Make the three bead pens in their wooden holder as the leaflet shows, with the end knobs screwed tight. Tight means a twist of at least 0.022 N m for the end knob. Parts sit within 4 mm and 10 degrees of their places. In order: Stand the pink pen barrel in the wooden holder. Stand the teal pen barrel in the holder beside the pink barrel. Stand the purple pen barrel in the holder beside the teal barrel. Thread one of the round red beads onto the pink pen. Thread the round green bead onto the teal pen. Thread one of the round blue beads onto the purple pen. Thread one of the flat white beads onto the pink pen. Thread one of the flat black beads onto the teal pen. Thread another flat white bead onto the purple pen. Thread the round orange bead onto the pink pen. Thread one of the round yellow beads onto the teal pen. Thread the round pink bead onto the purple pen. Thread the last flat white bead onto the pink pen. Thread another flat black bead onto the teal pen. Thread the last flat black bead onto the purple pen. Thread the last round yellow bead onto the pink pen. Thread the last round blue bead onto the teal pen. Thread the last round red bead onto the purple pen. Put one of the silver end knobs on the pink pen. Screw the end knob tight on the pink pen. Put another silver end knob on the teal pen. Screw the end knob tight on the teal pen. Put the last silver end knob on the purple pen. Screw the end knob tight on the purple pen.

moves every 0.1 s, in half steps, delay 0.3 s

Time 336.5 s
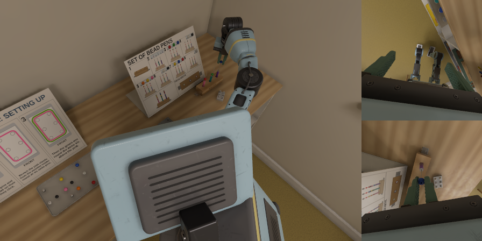C556 R569705475500600500596500472014e578659399 L468678234500600500505500600110e468641159

R501554504
R501546503
R501534503
R499518502
hold
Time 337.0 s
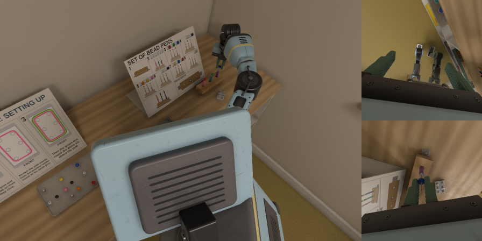C556 R569716476500600500596500472014e579665399 L468678234500600500505500600110e468641159

hold
hold
R500502500500500500511
R500500500
hold
R500498500
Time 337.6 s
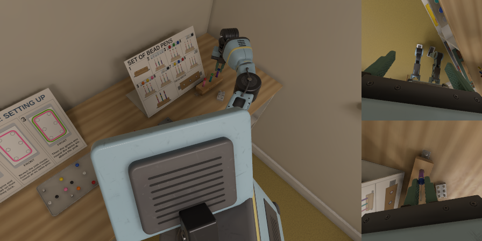C556 R569719476500600500596500472014e579666399 L468678233500600500505500600110e468641159

hold
hold
hold
hold
R500478500
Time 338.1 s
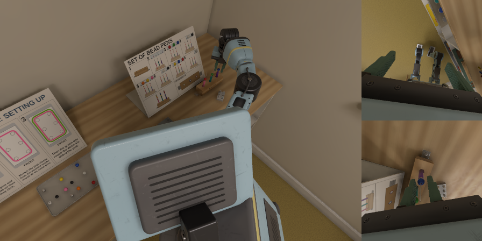C556 R569719476500600500596500472025e579666399 L468678234500600500505500600110e468641159

R500452500
R501426498
R495414496
R474440476
R452474454e543490472
R438498439
